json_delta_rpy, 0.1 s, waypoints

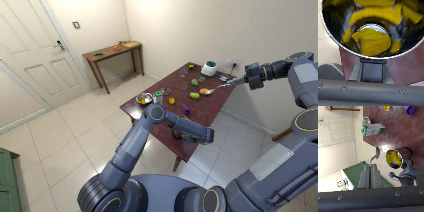R 561 -318 1264, 28 74 -61, -24 -56 -79, 2. L 452 -147 882, 42 32 -85, 60 -80 0, 27. Base. Head 6 46. Camera 55 5 1583, 69 7 -72, 10 -100 0

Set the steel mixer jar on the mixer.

{"right": {"position": {"x": -0.5, "y": -0.2, "z": 0.1}, "grip": 0.00}, "left": {"position": {"x": 0.1, "y": 0.7, "z": 33.3}, "rotation": {"roll": 0.7, "pitch": -0.9, "yaw": 0.4}, "grip": 0.00}, "base": {"forward": -0.1, "left": -0.5, "turn_left": 0.0}, "head": {"pan": -0.1, "tilt": 0.0}}
